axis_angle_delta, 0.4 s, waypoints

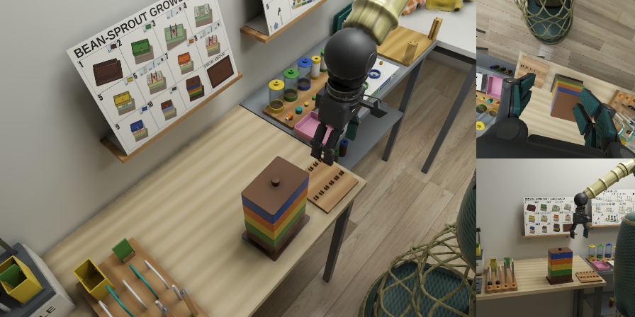R 500 87 1143, 0 1 -100, 25 97 1, 80. Base. Camera 399 642 1767, 34 -54 -77, -89 -45 -8

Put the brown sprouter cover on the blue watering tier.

done
